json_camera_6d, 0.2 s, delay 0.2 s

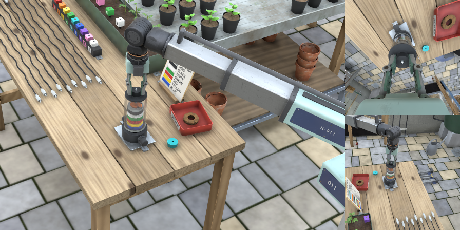R -120 -84 1897, -7 74 67, 99 -3 14, 30. Base. Camera 1421, 7 -74 -67
{"arm": {"position": [-0.120, -0.084, 1.897], "rotation": [-0.120, -0.670, 0.733, 0.990, -0.025, 0.139], "gripper": 0.030}, "base": [0.000, 0.000, 0.000]}

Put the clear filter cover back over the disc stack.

{"arm": {"position": [-0.120, -0.077, 1.904], "rotation": [-0.120, -0.670, 0.732, 0.990, -0.024, 0.140], "gripper": 0.020}, "base": [0.000, 0.000, 0.000]}
